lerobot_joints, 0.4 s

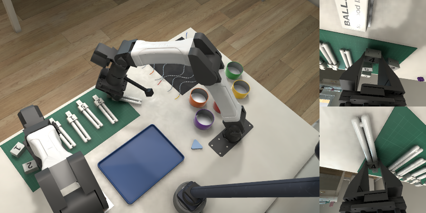R joints 31 36 79 49 89 -8, 448 -73 22, 23 16 -96, -62 78 -2, 31. L joints 9 8 118 37 91 7, 374 249 24, 29 -3 -96, 3 100 -2, 39. Camera -43 332 965, 32 -44 -84, -68 -73 12
{"right_j1.pos": 30.6, "right_j2.pos": 36.3, "right_j3.pos": 78.6, "right_j4.pos": 48.9, "right_j5.pos": 88.8, "right_j6.pos": -7.6, "right_grip.pos": 42, "left_j1.pos": 8.7, "left_j2.pos": 7.8, "left_j3.pos": 118.4, "left_j4.pos": 36.9, "left_j5.pos": 90.8, "left_j6.pos": 7.2, "left_grip.pos": 53}

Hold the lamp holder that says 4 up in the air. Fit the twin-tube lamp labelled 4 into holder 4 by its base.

{"right_j1.pos": 30.6, "right_j2.pos": 36.3, "right_j3.pos": 73.4, "right_j4.pos": 53.4, "right_j5.pos": 88.1, "right_j6.pos": -8.2, "right_grip.pos": 29, "left_j1.pos": 8.7, "left_j2.pos": 7.1, "left_j3.pos": 115.1, "left_j4.pos": 40.3, "left_j5.pos": 90.4, "left_j6.pos": 7.9, "left_grip.pos": 39}
